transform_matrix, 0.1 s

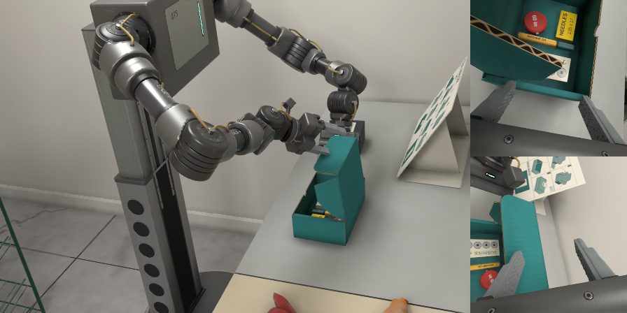R 532 -39 269, 67 57 -49, 60 -2 80, 71. L 499 100 88, -1 -51 -86, -100 3 0, 90. Base. Camera 890 -1364 1031, -39 78 -49, 92 38 -12
right matrix: -0.445 0.600 0.665 0.532 0.825 -0.015 0.565 -0.039 0.349 0.800 -0.488 0.269; gripper: 0.071
left matrix: -0.025 -1.000 -0.012 0.499 -0.858 0.028 -0.513 0.100 0.513 -0.002 -0.858 0.088; gripper: 0.090
base: 0.000 0.000 0.000

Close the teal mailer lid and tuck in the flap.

right matrix: -0.355 0.763 0.540 0.539 0.826 -0.015 0.564 -0.040 0.438 0.646 -0.625 0.244; gripper: 0.072
left matrix: -0.024 -1.000 -0.012 0.500 -0.866 0.027 -0.499 0.100 0.499 -0.001 -0.867 0.076
